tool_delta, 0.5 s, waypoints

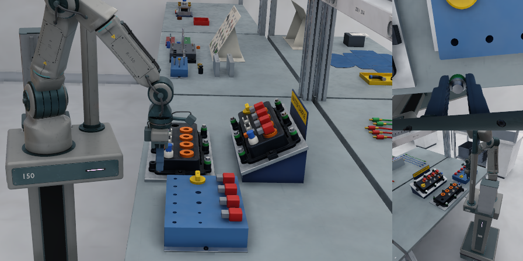R -84 674 1471, 0 100 0, 3 0 -100, 20. Base. Camera 780, 1 36 93, 100 -3 0

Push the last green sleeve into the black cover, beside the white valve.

R478380503500500500489
